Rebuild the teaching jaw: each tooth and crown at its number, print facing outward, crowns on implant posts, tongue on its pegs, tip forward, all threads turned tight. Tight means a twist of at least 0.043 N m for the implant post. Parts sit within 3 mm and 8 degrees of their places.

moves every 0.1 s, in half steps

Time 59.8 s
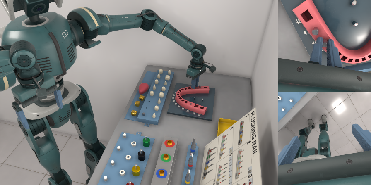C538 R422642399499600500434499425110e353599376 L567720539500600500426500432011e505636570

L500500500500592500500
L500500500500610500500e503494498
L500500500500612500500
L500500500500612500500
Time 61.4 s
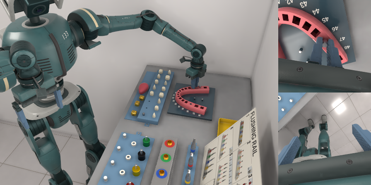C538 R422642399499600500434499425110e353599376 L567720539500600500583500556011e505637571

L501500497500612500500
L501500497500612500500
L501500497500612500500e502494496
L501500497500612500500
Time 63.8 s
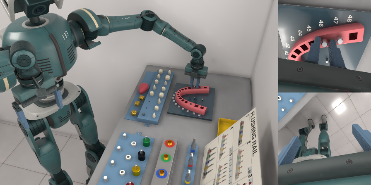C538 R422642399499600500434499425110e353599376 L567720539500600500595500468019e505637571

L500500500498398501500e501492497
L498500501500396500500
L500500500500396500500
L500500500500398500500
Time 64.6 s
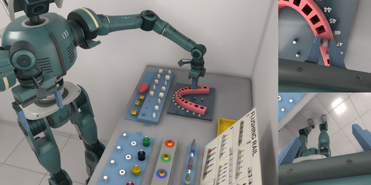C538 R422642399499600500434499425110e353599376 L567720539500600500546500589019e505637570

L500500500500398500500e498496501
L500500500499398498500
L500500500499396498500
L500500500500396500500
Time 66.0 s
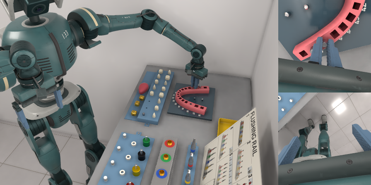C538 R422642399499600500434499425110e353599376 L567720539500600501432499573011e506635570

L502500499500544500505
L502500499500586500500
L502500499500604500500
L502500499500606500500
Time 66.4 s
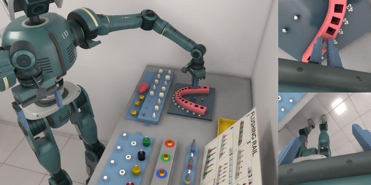C538 R422642399499600500434499425110e353599376 L567720539500600500475500597011e505636570

L502500499500606500500
L502500499500604500500
L502500499500604500500
L502500499500606500500e502496499
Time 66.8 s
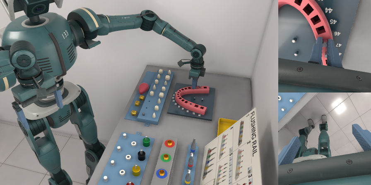C538 R422642399499600500434499425110e353599376 L567720539500600500549500587011e505637571

L502500499500606500500
L501500497500606500500
L501500497500606500500
L501500497500606500500
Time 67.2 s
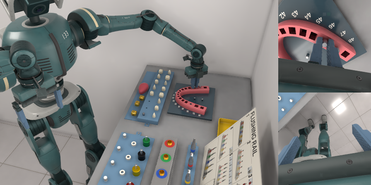C538 R422642399499600500434499425110e353599376 L567720539500600500593500536011e505637571

L501500497500604500500
L499500498500604500500e502498499
L500500500500606500500
L501500502500606500500
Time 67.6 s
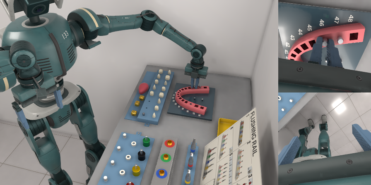C538 R422642399499600500434499425110e353599376 L567720539499600500588500452011e505637570

L501500502502606499500
L503500501502598499500
L502500499500562500500
L502500499500524500500
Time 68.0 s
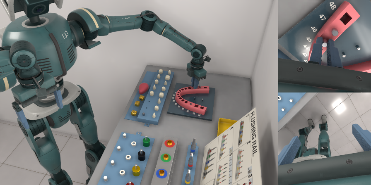C538 R422642399499600500434499425110e353599376 L567720539500600501543501410011e505637571

hold
hold
L499500498499536498500e501494502
L499500498500568500500
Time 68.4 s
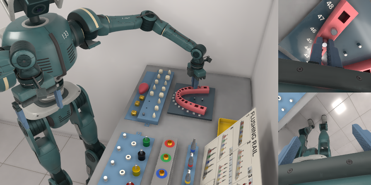C538 R422642399499600500434499425110e353599376 L567720539500600501537501407011e505637571

L500500500500552500500
L502500499498520501500
hold
L502500499500500500500
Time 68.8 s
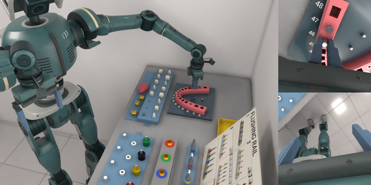C538 R422642399499600500434499425110e353599376 L567720539500600500507500400011e505637571

L502500499500500500510
hold
hold
L498500501
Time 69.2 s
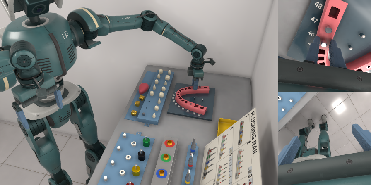C538 R422642399499600500434499425110e353599376 L567720539500600500507500400021e505637570

hold
hold
hold
L500482500
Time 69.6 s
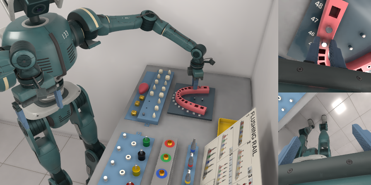C538 R422642399499600500434499425110e353599376 L567720539500600500507500400021e505637570

L496462498500498500500
L476448482500488500500
L452448467500476500503
L424466447500460500500
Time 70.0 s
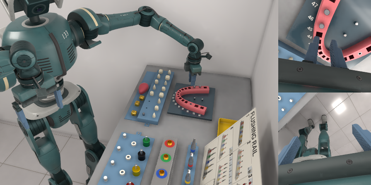C538 R422642399499600500434499425110e353599376 L560709534500600500519500402024e503633576

L404488432500446500500
L394500424500436500500
L393502422498428501500
L392500425498422501500
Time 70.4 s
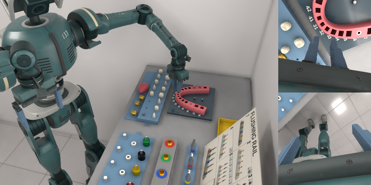C538 R422642399499600500434499425110e353599376 L541709520501600500557500418024e500632580

L392500425498422501503e510502486
L392502425498422501500e516502477
L394502424499424503500e523510463
L395504426499428503500e528512452
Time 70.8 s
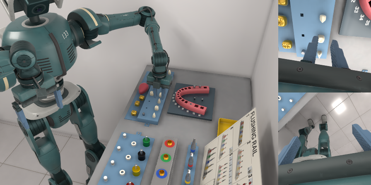C538 R422642399499600500434499425110e353599376 L515709502500600500594500467027e503633575

L400510430498436501500
L418524442498450501500
L438538457499464503500
L464540476499478503500
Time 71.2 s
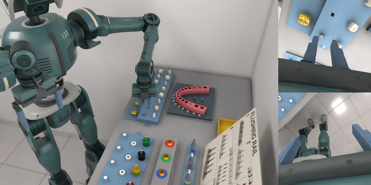C538 R422642399499600500434499425110e353599376 L499715491500600500600500500027e508638563

L486534490498486501500
L496520498
L500506500500498500500
hold
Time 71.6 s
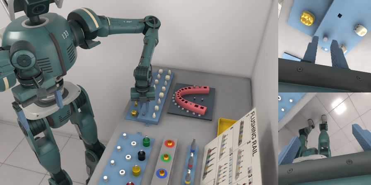C538 R422642399499600500434499425110e353599376 L498718491500600500600500504027e509640561

hold
L503504501500500500497
L503510501
L501516502
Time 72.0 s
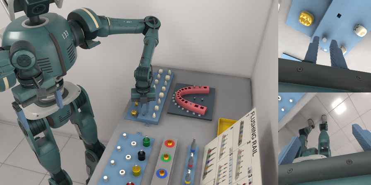C538 R422642399499600500434499425110e353599376 L499720491500600500600500504024e509641561

L500518500
L500518500
L500516500
L500510500
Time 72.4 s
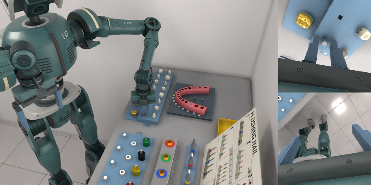C538 R422642399499600500434499425110e353599376 L499723491500600500600500504024e509642560

L500506500
hold
hold
L500500500500500500476
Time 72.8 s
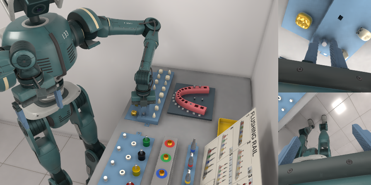C538 R422642399499600500434499425110e353599376 L499724491500600500600500504024e509643560

hold
hold
hold
hold
hold
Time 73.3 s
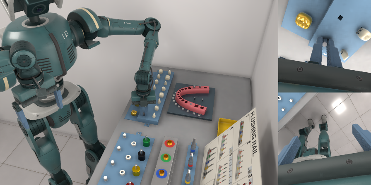C538 R422642399499600500434499425110e353599376 L499724491500600500600500504011e509643560

L500480500
L503460501500494500500
L518442505500462500500
L536436510500428500500
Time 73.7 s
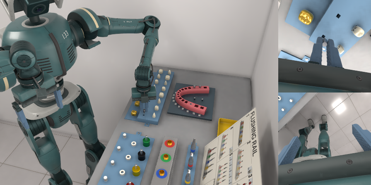C538 R422642399499600500434499425110e353599376 L500716491500600500599500515011e508640563

L554452512500406500500
L566472516500398500500e494480521
L567488518500394500500
L565496514500394500500
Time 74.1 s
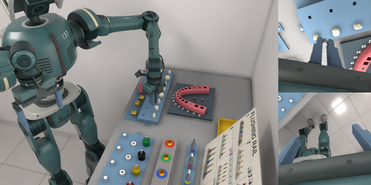C538 R422642399499600500434499425110e353599376 L513709494500600500563500578011e507636567

L562500517500394500500
L560500515500394500500
L558500514499392498500
L557500513499392498500
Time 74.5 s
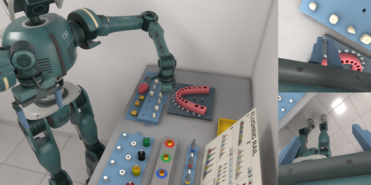C538 R422642399499600500434499425110e353599376 L526709498500600500489500599011e507637568

L559500513500394500500e502496496
L560500515500394500500e504494492
L560500515499394498500
L563500516500394500500
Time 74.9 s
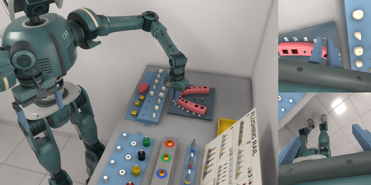C538 R422642399499600500434499425110e353599376 L539709501500600500421500562011e507636567

L566500516500394500500
L569502517500398500500
L564510517499412498500
L555518514499430498500e509504477
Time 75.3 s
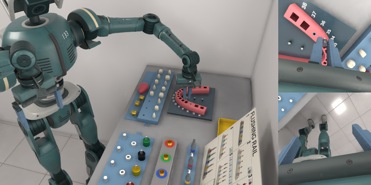C538 R422642399499600500434499425110e353599376 L553710504500600500400500493011e509638563

L534526508502454499500
L517526503502474499500
L504518502
hold
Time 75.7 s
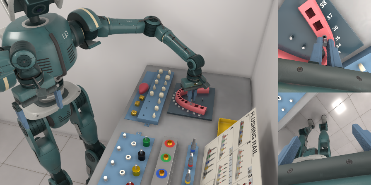C538 R422642399499600500434499425110e353599376 L558714505500600500405500469011e510640559

L500502500500500500500
hold
hold
hold
L500502500
